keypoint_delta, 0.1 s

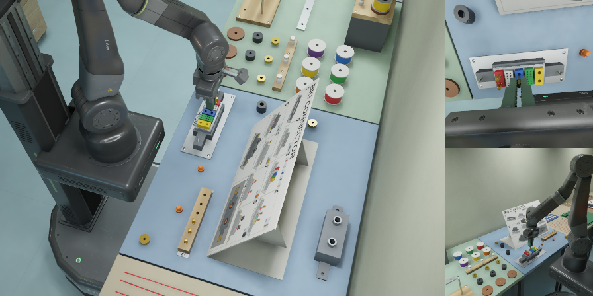R -30 1092 880, 0 100 0, -32 0 -95, 6. Base. Camera 1188, 0 83 56, 100 0 0

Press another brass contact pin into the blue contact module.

R500501500498501495503501507 B500500500
